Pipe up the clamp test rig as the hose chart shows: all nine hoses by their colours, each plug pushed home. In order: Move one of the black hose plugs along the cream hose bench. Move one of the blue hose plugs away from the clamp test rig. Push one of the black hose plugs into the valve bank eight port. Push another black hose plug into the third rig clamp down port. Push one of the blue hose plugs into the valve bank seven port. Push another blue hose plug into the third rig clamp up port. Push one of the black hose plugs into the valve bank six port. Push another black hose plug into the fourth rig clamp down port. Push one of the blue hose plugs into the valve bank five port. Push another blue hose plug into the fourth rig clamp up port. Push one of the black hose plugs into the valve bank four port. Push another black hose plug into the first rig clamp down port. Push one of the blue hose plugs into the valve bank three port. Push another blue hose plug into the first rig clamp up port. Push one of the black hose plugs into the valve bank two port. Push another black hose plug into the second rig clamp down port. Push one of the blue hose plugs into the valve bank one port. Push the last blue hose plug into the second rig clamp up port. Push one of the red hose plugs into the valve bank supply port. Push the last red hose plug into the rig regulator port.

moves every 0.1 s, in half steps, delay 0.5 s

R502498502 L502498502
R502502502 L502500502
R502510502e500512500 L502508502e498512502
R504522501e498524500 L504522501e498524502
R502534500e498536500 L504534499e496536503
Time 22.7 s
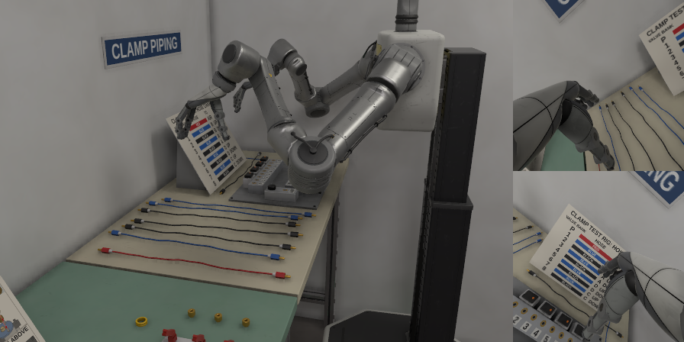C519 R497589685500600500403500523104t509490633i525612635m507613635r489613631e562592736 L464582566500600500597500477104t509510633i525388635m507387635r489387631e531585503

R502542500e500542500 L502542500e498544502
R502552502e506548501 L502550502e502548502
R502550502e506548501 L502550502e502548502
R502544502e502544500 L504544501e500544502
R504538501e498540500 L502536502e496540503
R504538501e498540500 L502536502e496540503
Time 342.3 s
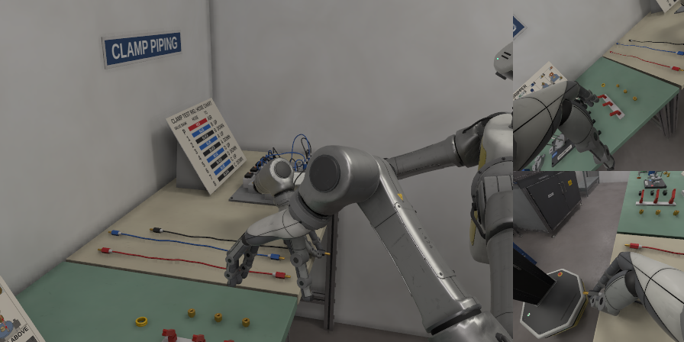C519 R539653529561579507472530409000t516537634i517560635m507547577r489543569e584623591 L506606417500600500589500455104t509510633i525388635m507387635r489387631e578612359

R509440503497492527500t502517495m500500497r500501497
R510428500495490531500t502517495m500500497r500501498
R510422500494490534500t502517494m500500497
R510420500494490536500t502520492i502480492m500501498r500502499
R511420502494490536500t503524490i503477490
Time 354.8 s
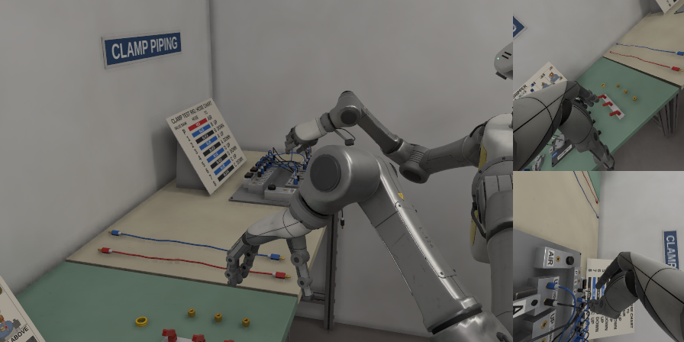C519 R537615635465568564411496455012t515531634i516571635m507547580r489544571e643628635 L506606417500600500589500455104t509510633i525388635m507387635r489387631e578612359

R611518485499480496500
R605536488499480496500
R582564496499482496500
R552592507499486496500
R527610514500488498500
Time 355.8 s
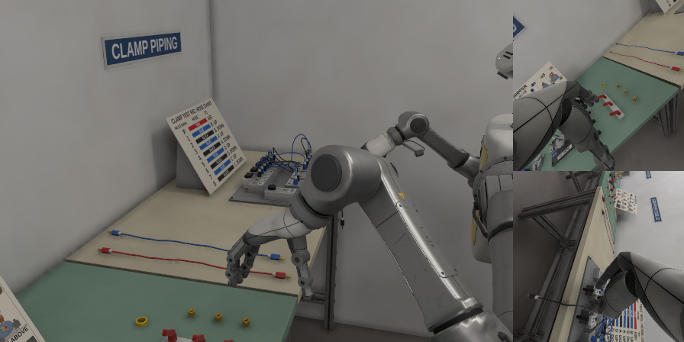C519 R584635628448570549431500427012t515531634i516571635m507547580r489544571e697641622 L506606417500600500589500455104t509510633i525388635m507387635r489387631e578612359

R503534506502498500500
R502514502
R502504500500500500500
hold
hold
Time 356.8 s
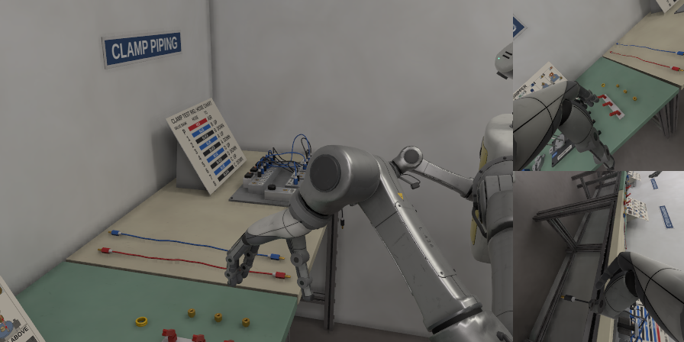C519 R585660631446571545436500423012t515531634i516571635m507547580r489544571e703651610 L506606417500600500589500455104t509510633i525388635m507387635r489387631e578612359

R490560510499490494500
R482550515499490494500
R477536518
R475518519500498498500
R478506514
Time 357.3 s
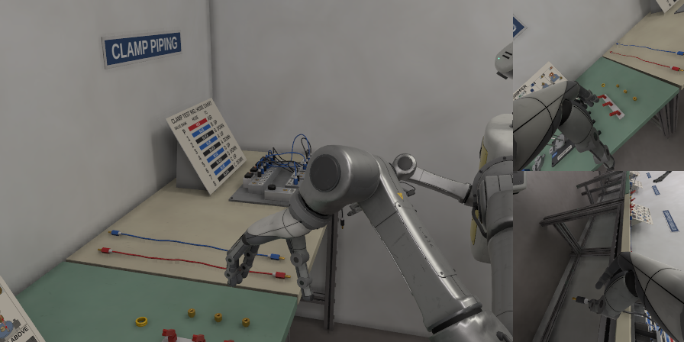C519 R583673633445574539442501418012t515531634i516571635m507547580r489544571e700654609 L506606417500600500589500455104t509510633i525388635m507387635r489387631e578612359

R488498510500500500500
R495498505
hold
hold
hold
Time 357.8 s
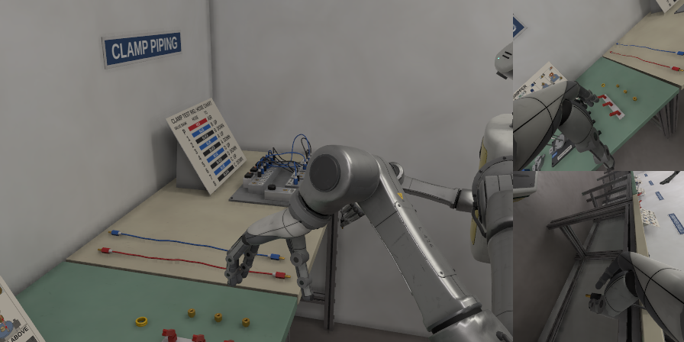C519 R577682637445576536447502415012t515531634i516571635m507547580r489544571e692655611 L506606417500600500589500455104t509510633i525388635m507387635r489387631e578612359

R500496500t500502500i500497500
R498496502t500504500i500496500
Ri500496500
Rt501503500i501495500
Rt501503500i501495500
Rt500503500i500495500
R502498500t500503500i500495500
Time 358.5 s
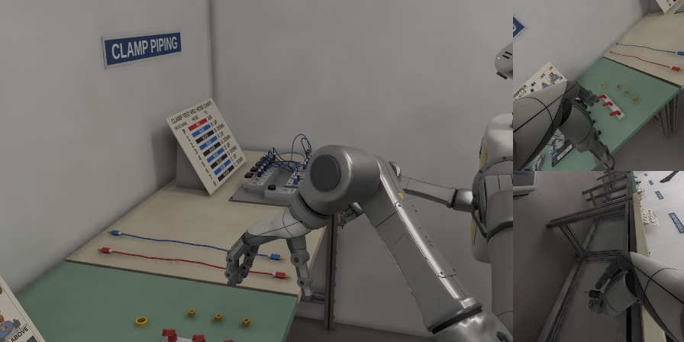C519 R576681638445576536447502415010t515532634i516570635m507547580r489544571e691655612 L506606417500600500589500455104t509510633i525388635m507387635r489387631e578612359

Rt500505499i501494498
Rt502519493i504481492m500500497r500500497
Rt504532485i506470484
Rt504535483i506467482m500500496r500500497
Rt504535483i505466481m500500497r500500497
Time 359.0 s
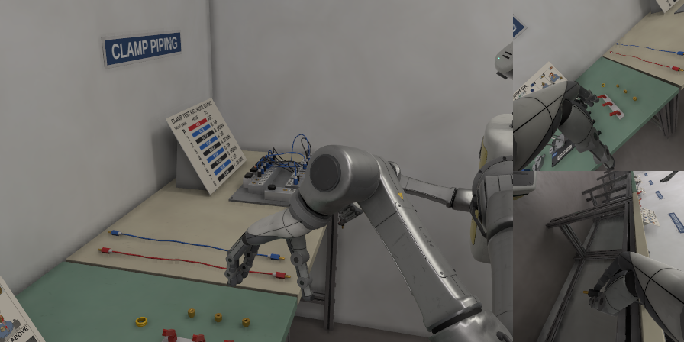C519 R576681638445576536447502415003t516536634i517563636m507547580r489544571e691655612 L506606417500600500589500455104t509510633i525388635m507387635r489387631e578612359

R502494500t504534483i506466481m500500497r500500497
R506472497502502502500t504534483m500500497r500500497
R511446496503506504500t504534483m500500497r500501497e513490506
R517422495501508506500t504534484m500500497r500501497e518484511
R519406495501510506500t504534484m500500497r500501497e517476517
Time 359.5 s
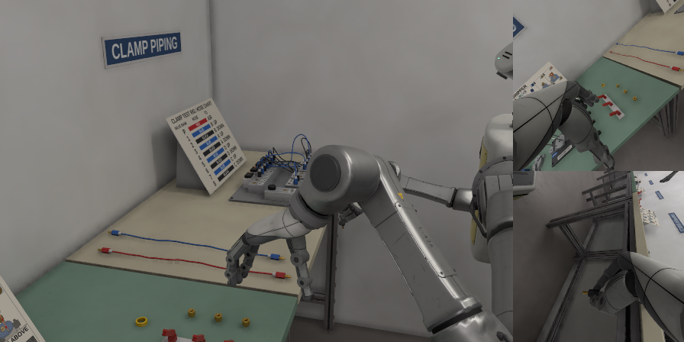C519 R576681638445576536447502415000t517539633i518561635m507547576r489544568e691655612 L506606417500600500589500455104t509510633i525388635m507387635r489387631e578612359

R518398497501510506500t504534484m500500497r500501497
R516396501501508506500t504534483m500501497
R515396514501504504500t504534483r500501499
R513396528501502504500t504534483m500501498r500501499
R510400543500498502500t504534483
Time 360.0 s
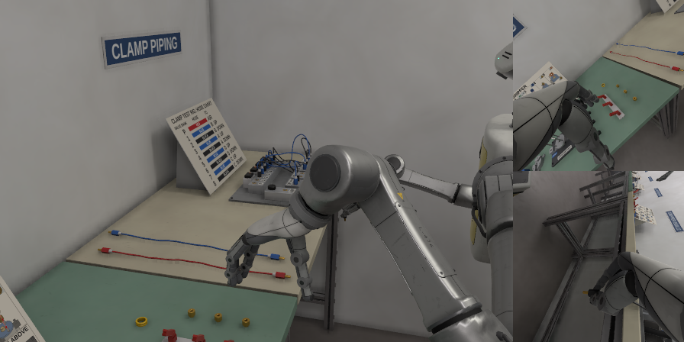C519 R578669638445574540443501418000t517539633i518561635m507547572r489545563e695651614 L506606417500600500589500455104t509510633i525388635m507387635r489387631e578612359

R505406554500496502500t504534483
R490412561500494502500t504534484
R472422562500494500500t504534484e443454546
R444440552500496500500t504534484
R420460540t504534483
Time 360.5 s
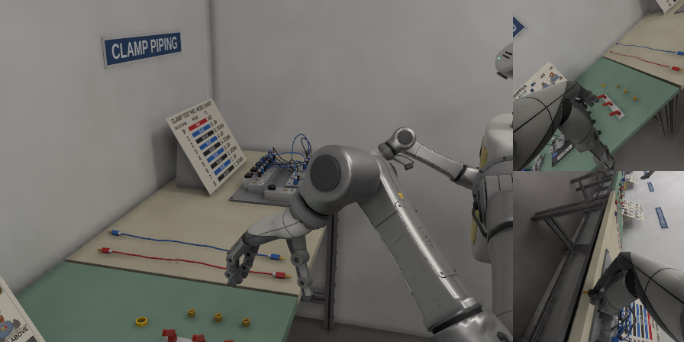C519 R582641641444571543439500421000t517539633i518561635m507548568r489546560e695640624 L506606417500600500589500455104t509510633i525388635m507387635r489387631e578612359

R403480527500500502500t504534483
R396494518500502502500t504534483
R395504514t504534484e399498505
R399510514501504504500t504534484
R419532510t504534483
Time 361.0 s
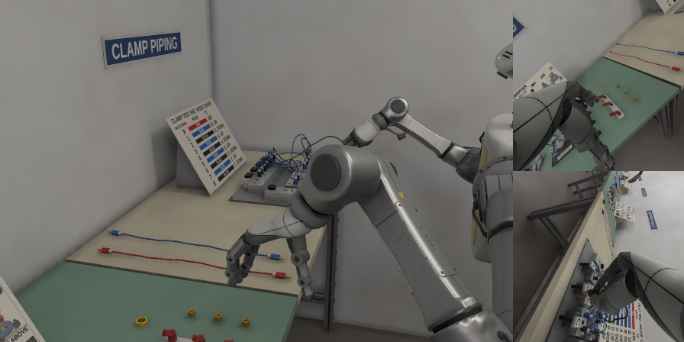C519 R574622656442571540443499418000t517539633i518561635m507548567r489546560e679627636 L506606417500600500589500455104t509510633i525388635m507387635r489387631e578612359

R444550508500502502500t504534483
R474554502t504534483
R494546499t504534484
R502532498t504535483i506465481
R502514500500500502500t504535483
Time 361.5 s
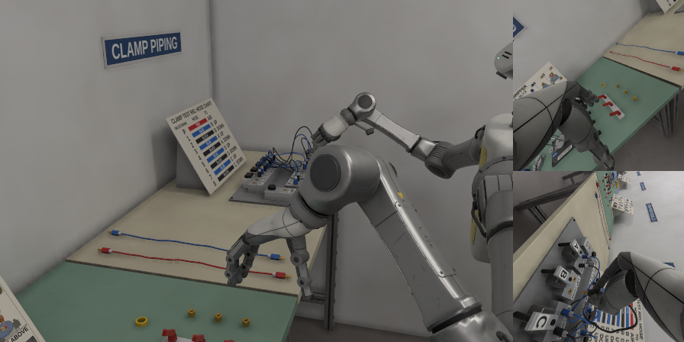C519 R547622662442571540441498419000t517539633i518561635m507548567r489546560e656626638 L506606417500600500589500455104t509510633i525388635m507387635r489387631e578612359

R502504500t504535483
Rt505535483i507464480
Rt505535483
Rt504535483
Rt504535483
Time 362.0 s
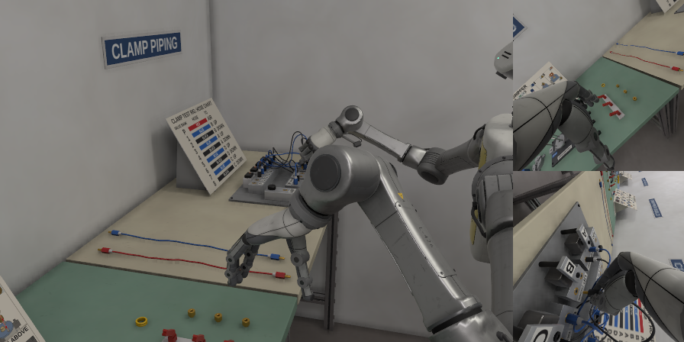C519 R541633662442571540441498419000t517539633i518561635m507548567r489546560e654630635 L506606417500600500589500455104t509510633i525388635m507387635r489387631e578612359

Rt504535483
Rt504535483
R502502500496504503500t504535483
R502510500493510505500t504535483
R502514500492510503500t504535483
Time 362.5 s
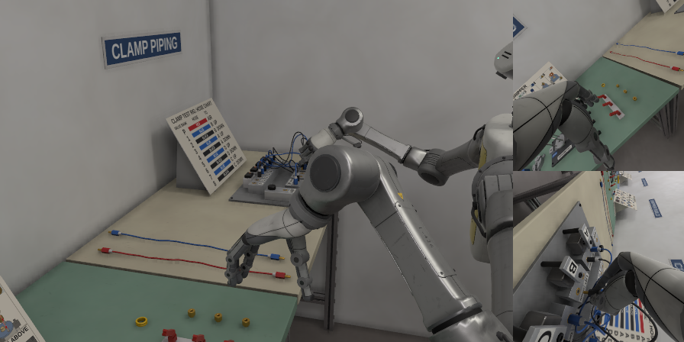C519 R541634662441570540441497419000t517539633i517561635m507548567r489546560e654631635 L506606417500600500589500455104t509510633i525388635m507387635r489387631e578612359

R504514499t504535483
R502510500t504535483
R502510500t504535483
R502508500t504535483
R502506500t504536483
Rt504536483
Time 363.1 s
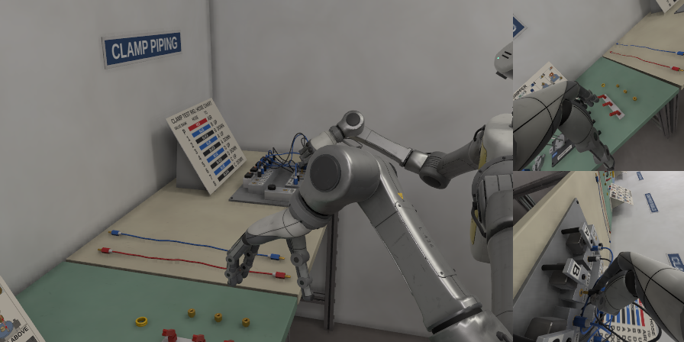C519 R541636662442571540437493423000t517539633i517561635m507548567r489546560e655633634 L506606417500600500589500455104t509510633i525388635m507387635r489387631e578612359

Rt504536483
Rt504536483
Rt504536482
Rt504536482
R502506500t504536482
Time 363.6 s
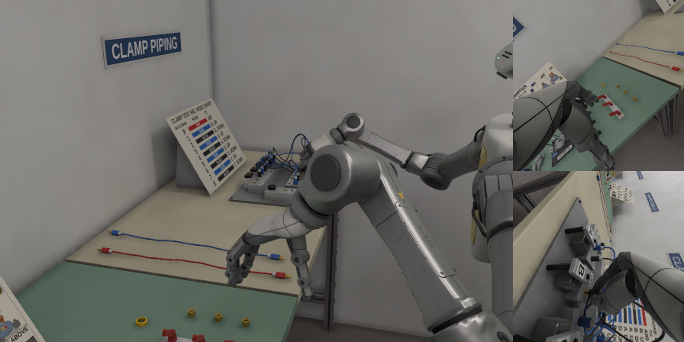C519 R542638663442571540437493423000t517539634i517561635m507548567r489546560e656634634 L506606417500600500589500455104t509510633i525388635m507387635r489387631e578612359

R500510500t504536482
R500516500t504536482
R500520500t504536482
R500524500t504536482
R498526500t504536483
R498522502t504536483
Rt504536482
Rt504536483
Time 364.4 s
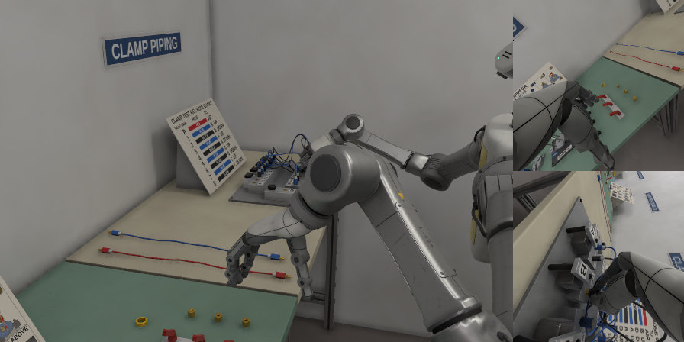C519 R541639663442571541437493423000t517539634i517561635m507548567r489546560e656635633 L506606417500600500589500455104t509510633i525388635m507387635r489387631e578612359

Rt504536482
R500512500t504536483
R500504500t504536483
R500498500t504536482
R502494500t504536482
R502494500t504536482
R502494500500500502500t504536483
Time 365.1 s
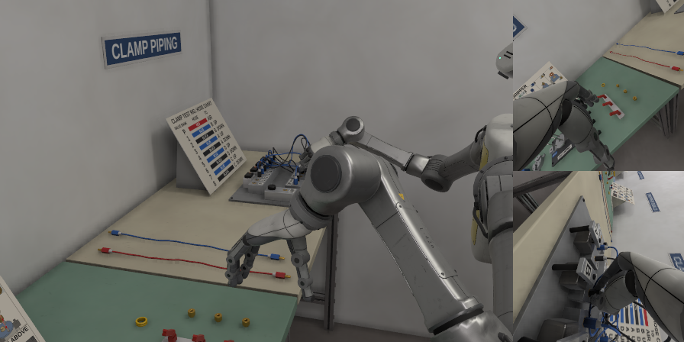C519 R541640663442570541437493423000t517539634i517561635m507548567r489546560e656635633 L506606417500600500589500455104t509510633i525388635m507387635r489387631e578612359

Rt504536483
Rt504536483
Rt504536483
R500498500t503530486i506470484m500500502r500500502
R500500500t501513495i503487494m500497504r500499506
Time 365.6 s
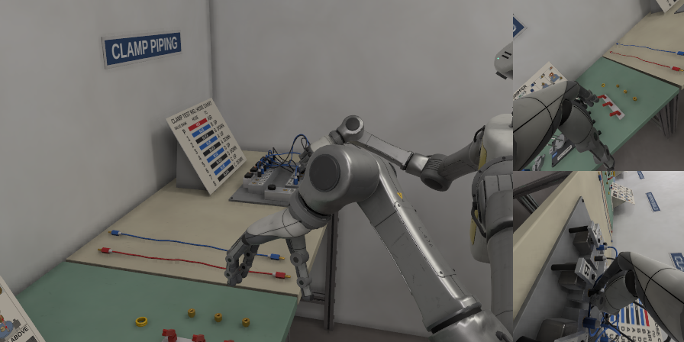C519 R541640663442571540437493423000t517539634i517561635m507548567r489546560e656635633 L506606417500600500589500455104t509510633i525388635m507387635r489387631e578612359

R502502500t499496500i499505500m500499507r500497508
Rt498492501i498509500m499500510r500499506
Rt499491501i498510500m499501508r500499506
hold
Rt500498500i500502500m500500502
hold
Rt500501500
